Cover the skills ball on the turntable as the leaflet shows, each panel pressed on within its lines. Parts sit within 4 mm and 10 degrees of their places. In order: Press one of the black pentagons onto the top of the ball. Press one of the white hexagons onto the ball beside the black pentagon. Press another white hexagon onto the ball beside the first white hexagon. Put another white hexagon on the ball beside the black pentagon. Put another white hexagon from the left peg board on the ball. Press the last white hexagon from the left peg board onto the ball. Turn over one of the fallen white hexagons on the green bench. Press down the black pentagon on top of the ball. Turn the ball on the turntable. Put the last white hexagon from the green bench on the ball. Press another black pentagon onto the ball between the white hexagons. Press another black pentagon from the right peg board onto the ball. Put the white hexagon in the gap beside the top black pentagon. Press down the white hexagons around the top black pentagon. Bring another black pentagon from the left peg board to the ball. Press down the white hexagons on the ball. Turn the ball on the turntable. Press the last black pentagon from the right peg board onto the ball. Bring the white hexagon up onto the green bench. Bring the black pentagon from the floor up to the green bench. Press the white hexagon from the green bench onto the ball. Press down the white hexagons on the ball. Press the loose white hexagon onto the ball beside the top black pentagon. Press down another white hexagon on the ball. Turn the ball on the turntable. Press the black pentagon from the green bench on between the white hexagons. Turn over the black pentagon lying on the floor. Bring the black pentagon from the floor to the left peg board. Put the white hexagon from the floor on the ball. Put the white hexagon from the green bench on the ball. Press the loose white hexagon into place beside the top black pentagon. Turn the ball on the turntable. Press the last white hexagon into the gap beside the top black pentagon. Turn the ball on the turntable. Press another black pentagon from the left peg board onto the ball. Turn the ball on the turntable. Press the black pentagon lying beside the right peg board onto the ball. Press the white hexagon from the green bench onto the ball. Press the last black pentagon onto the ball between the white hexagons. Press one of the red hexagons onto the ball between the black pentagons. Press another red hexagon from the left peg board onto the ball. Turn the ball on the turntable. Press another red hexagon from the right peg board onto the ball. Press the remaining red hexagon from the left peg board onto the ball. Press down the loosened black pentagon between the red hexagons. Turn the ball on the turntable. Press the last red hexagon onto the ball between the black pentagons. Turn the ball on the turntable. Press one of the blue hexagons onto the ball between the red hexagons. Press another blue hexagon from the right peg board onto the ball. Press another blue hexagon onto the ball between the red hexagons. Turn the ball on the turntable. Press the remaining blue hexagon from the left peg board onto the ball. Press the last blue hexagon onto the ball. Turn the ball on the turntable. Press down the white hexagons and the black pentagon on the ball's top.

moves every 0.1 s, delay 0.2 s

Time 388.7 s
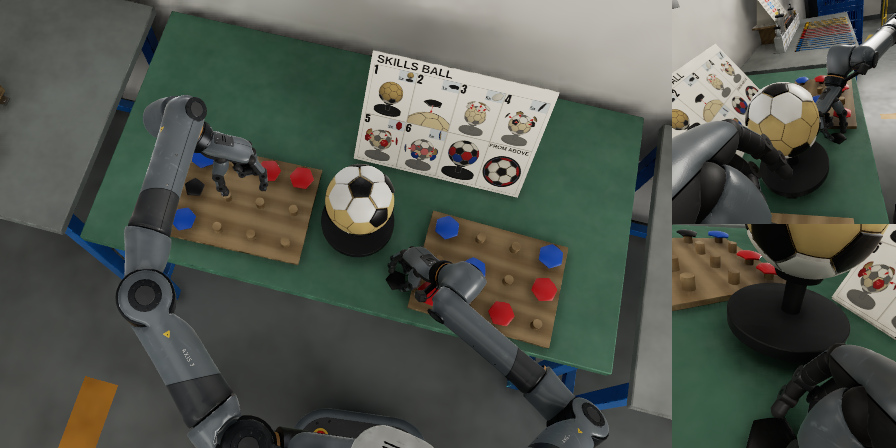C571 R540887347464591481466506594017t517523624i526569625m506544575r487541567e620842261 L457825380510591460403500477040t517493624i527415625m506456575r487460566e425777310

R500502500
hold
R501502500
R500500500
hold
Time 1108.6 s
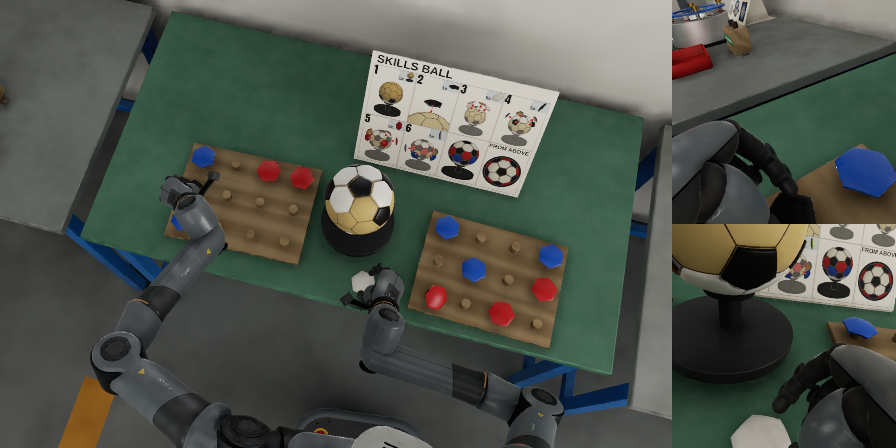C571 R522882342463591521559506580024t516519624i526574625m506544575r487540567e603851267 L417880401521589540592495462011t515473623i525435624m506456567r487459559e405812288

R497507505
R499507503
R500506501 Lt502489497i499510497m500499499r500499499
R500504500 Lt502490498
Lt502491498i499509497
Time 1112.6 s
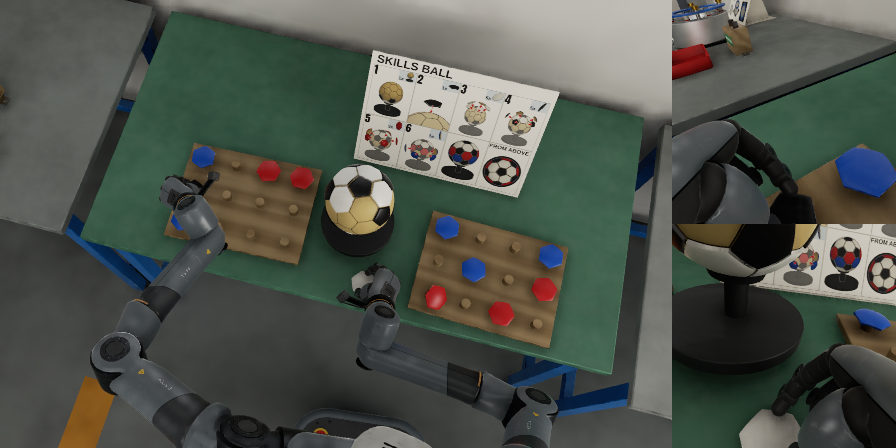C571 R520888344464591521559506580020t517521623i526571625m506544570r487540562e601852268 L417880401521589540592495462012t516473623i525434625m506455565r486457557e405812288

R500501500t501514497i499486496m500500497
R500499500m500500497r500501498 Lt501495499i500504499
R500497499m500500497r500501498 Lt501494499i500505499m500499499r500499499
R500494497t502512498i499488497m500501498 Li499506499m500499498
R501491494t502507499i500493498m500501498r500501499 Lr500499498
R501489490t502505500i500495499m500501500r500502499 Lm500500498
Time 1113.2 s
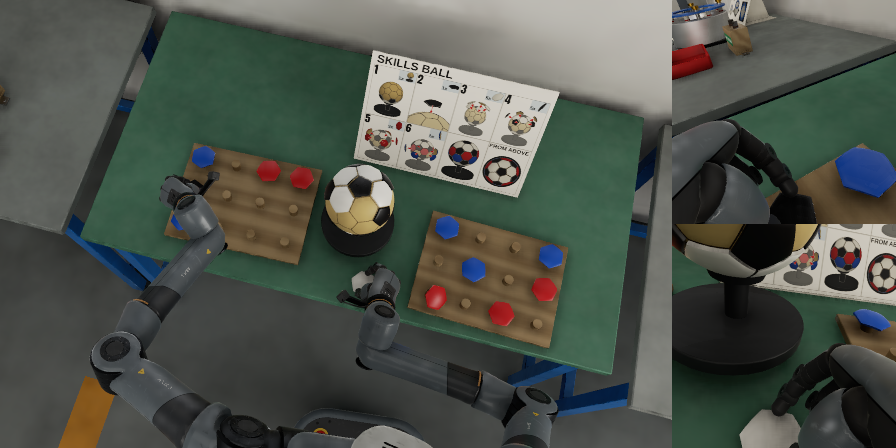C571 R520888344464591520559506580020t515522623i526571625m506544565r487541558e600852268 L417880401521589540592495462011t516473623i525434625m506456566r487458559e405812288

R501486485r500501500 Lt501495499i500505498m500500499
R502484483t501506499i499494499m500500501 Lt501496499i500504498
R501484489t501507499 Li500503499m500500502r500501501
R500484496500499500500t501508498i499492498e502496505
R498478501501496499500t501506499i499494499m500500499r500501499 Lt501494499i499506499
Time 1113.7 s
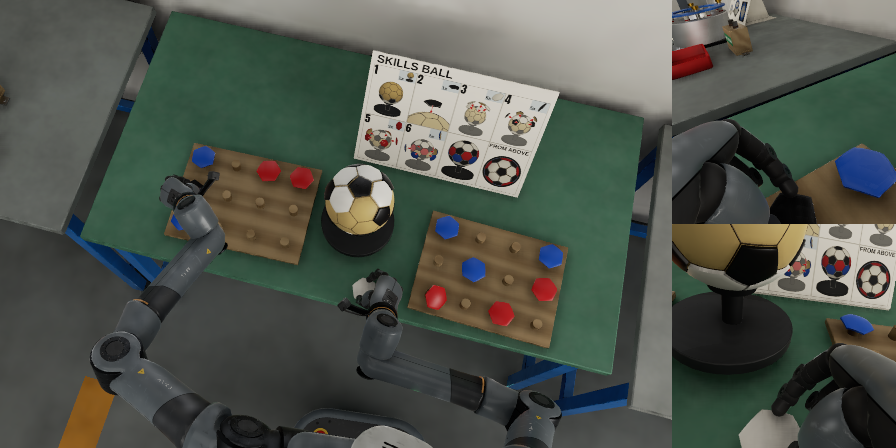C571 R521881337464591520559506580021t516521624i526571625m506545564r486542557e602852265 L417880401521589540592495462012t516473623i525434624m506455564r486457557e405812288

R498471503501492497500t501505499i500495499 Lt501494499m500500499
R498465504501486495500m500499500r500500501 Lr500499499
R498462506502481494500e512480519
R497461508503477493500m500500501e514475521 Lt501495499i500505499
R496461509503474492500e514473521 Li500504499
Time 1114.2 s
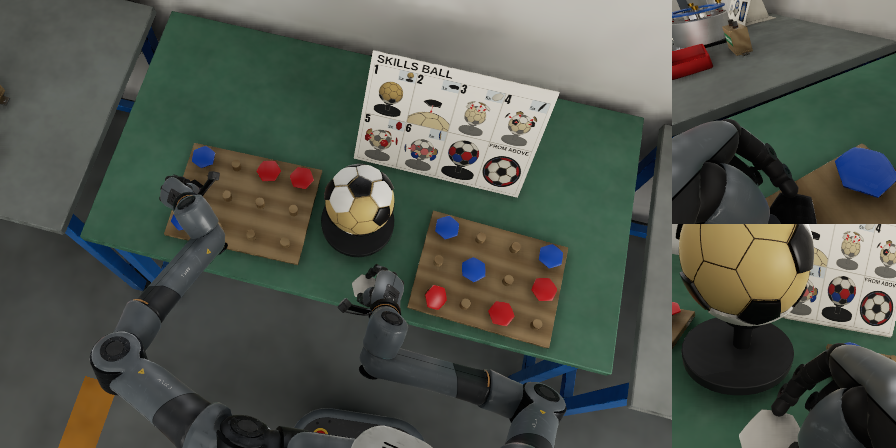C571 R520867337465592517549502587020t516521623i526571625m506545563r486543556e604848270 L417880401521589540592495462012t516473623i525434625m506455565r487458558e405812288

R495462510503473492500 Lt501496499m500500501r500501501
R495463511503473492500 Li500503499
R495464512503473492500t501508499i499493499r500500499 Lt501497499m500501502r500501502
R495465513504473492500t501509498i499491498m500500499
R494467514504474492500t501511498i499490498 Lt501496499
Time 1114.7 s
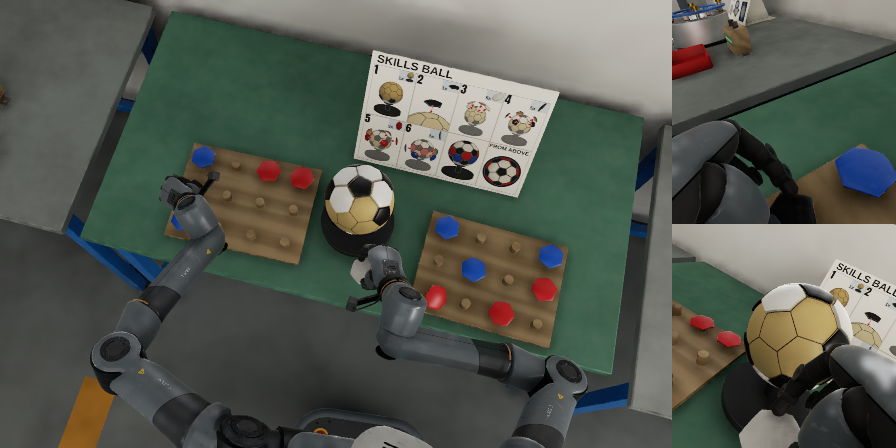C571 R518846342473596508502492600020t516521623i526571625m506545564r487543558e611834282 L417880401521589540592495462012t516473623i525434625m506455565r487458558e405812288

R495468514503474492500t502512498i499489497 Lt501495499i500505498
R495470514503474492500i499488497 Lt501494499i500506498m500499499r500499499
R494473514504473492500 Lm500499498r500499498
R494475514504473492500i499489497 Lt501493499
R495477514503474492500t502511498i499490498 Lm500500498
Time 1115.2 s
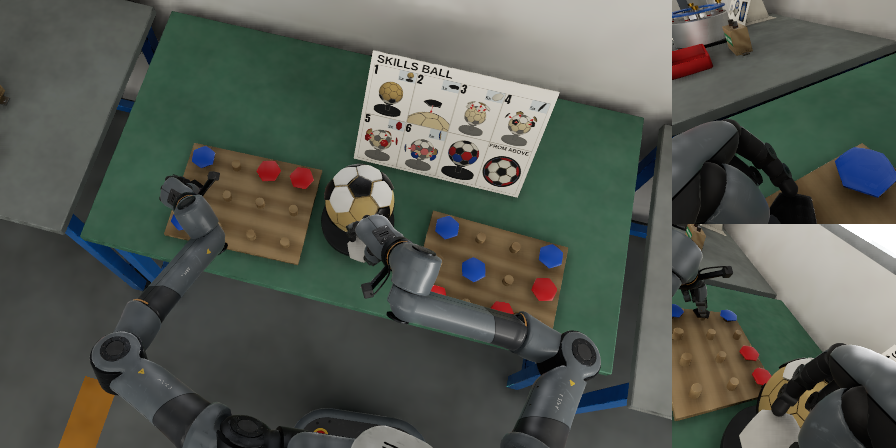C571 R516829349486599504452490587020t515521623i526571625m506545564r486542557e611818291 L417880401521589540592495462012t516473623i525434624m506456566r487458559e405812288

R496480513503474491500t502510498
R496483513504473491500t502509498i499491498
R496487513504473492500
R496490512503474492500t502508499i500492498
R498493512503474492500
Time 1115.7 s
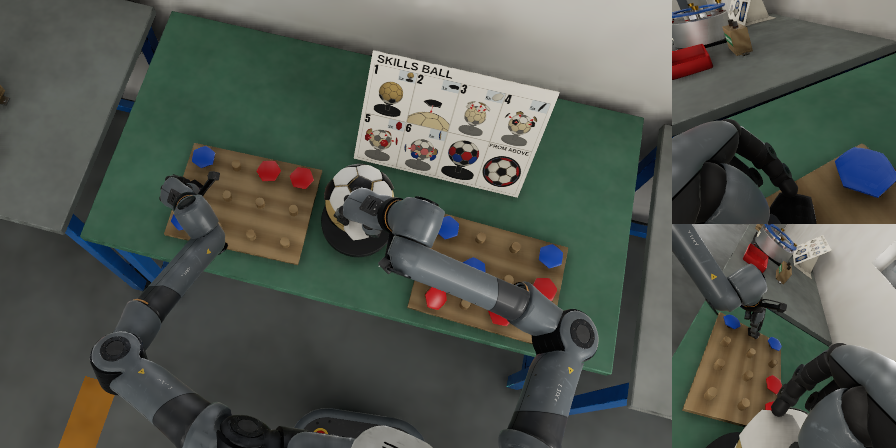C571 R514817357500600507414497552020t516521623i526571625m506545564r486542557e606804299 L417880401521589540592495462012t516473623i525434624m506455564r486457557e405812288

R499496511504473492500t502509499i500491498
R499501510504473491500t501510498
R500504509504474491500
R501508508504476492500t502510498
R501510506503479493500t502509498
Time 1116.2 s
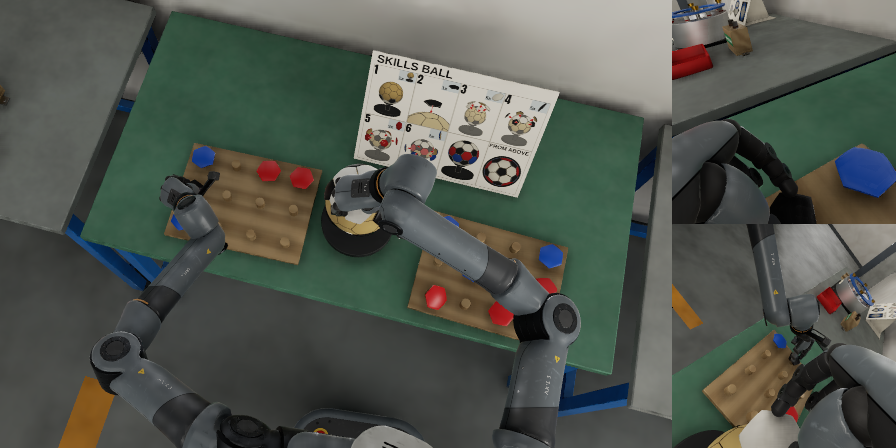C571 R513814364510598516401510503020t516521624i526571625m506545564r486542557e595796305 L417880401521589540592495462012t516473623i525434624m506455563r486457557e405812288

R502512505502483495500
R503514504502487496500
R503514503501491497500
R503512502501496498500t502507499i500493499
R502507501t502504499i500496499
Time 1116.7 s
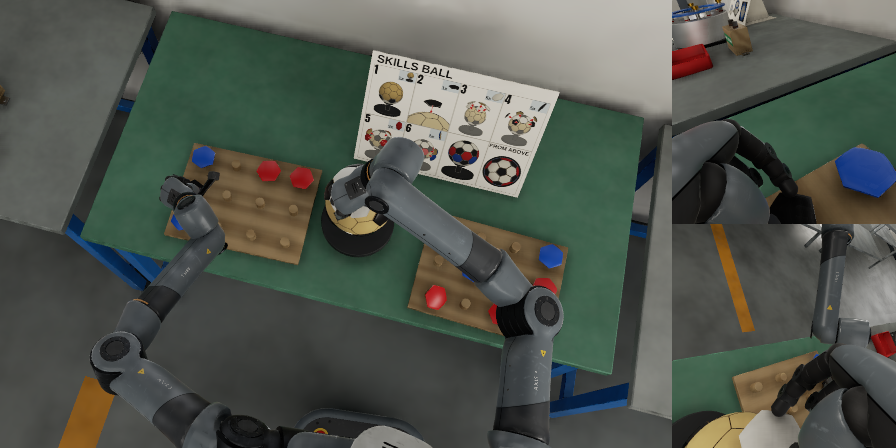C571 R514820367513596526408522468020t516521623i526571625m506545564r486542557e588795307 L417880401521589540592495462012t516473623i525434624m506455563r486457557e405812288

R501502500500499500500m500500501r500500501
Rm500500502
Rt501506500i500495499
R500501500t501507499i500494498
R502506498502501500500m500500499r500500499
